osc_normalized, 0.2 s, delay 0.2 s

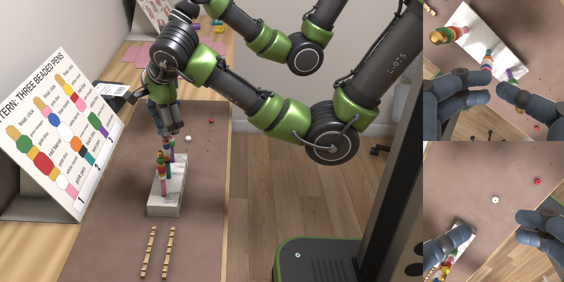R 572 -109 204, 0 0 -100, -76 -64 0, 45, tips 0 -31 129, 12 30 131, -12 30 131. L 578 123 179, 1 0 -100, 64 -77 0, 4, tips 0 11 129, 12 -11 131, -12 -10 130. Base. Camera 423 858 666, 5 -82 -57, -100 -6 0

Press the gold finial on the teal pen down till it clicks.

[0.000, 0.000, 0.000, 0.000, 0.000, 0.000, 0.29, 0.000, 0.000, 0.000, 0.000, 0.000, 0.000, 0.000, 0.000, 0.000, -0.002, -0.003, -0.042, 0.000, 0.000, 0.000, 1.00, 0.000, -0.013, -0.015, 0.000, 0.006, -0.012, 0.000, 0.007, -0.008, 0.000, 0.000, 0.000]
